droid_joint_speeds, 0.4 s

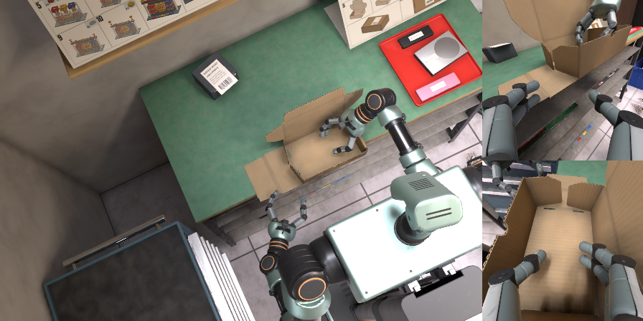R joints 6 -6 91 37 -95 -3, 448 -39 872, 0 68 -73, 99 10 9, 50, tips 0 -34 146, 12 33 147, -12 33 147. L joints -38 13 98 120 -35 -45, 340 170 842, 78 -58 -25, -62 -75 -21, 75, tips 0 49 145, 12 -43 147, -12 -43 147. Torso joints 801. Base. Camera -19 260 2571, 30 0 -95, -41 -90 -13

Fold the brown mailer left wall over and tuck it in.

[0.01, 0.01, -0.23, 0.00, 0.18, -0.13, 0.60, 0.000, 0.000, 0.000, 0.000, 0.000, 0.000, 0.000, 0.000, 0.000, -0.02, -0.37, -0.43, 0.79, -0.14, -1.11, 0.49, 0.000, -0.012, 0.000, 0.000, 0.010, -0.002, 0.000, 0.006, 0.000, 0.000, 0.000, 0.000, 0.000]
